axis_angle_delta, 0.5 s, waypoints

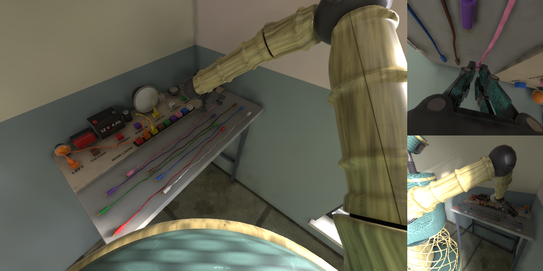R 861 -55 52, 58 -53 -62, 68 73 2, 11. Base. Camera 130 3 566, 68 2 -74, 3 -100 0

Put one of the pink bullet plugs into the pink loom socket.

position: -0.1 3.3 11.4; rotation: 0.70 0.27 -0.67 34.5; gripper: 0.0
